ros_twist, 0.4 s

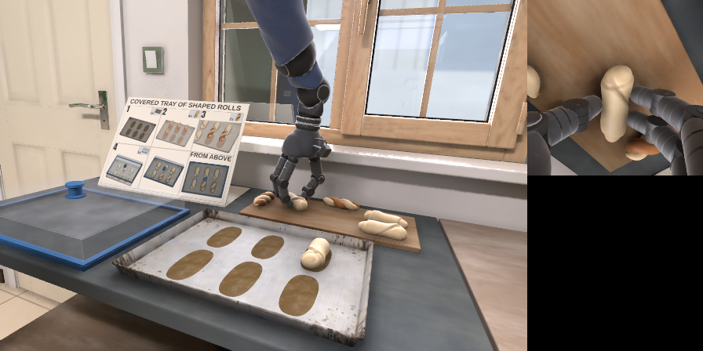R 526 -1034 43, 9 5 -100, -18 98 3, 28, tips 0 -26 176, 15 26 178, -15 24 178. Base. Camera -160 -711 281, 92 -31 -24, -31 -95 5

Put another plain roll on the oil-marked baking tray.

twist: {linear: {x: -0.055, y: 0.045, z: 0.108}, angular: {x: -0.13, y: -0.13, z: -0.34}}
gripper: {position: 0.012}
thumb: {thumb_x: 0.000, thumb_y: 0.000, thumb_z: 0.000}
index: {index_x: 0.000, index_y: 0.000, index_z: 0.000}
middle: {middle_x: 0.000, middle_y: 0.000, middle_z: 0.000}
cmd_vel: {linear: {x: 0.000, y: 0.000}, angular: {z: 0.000}}
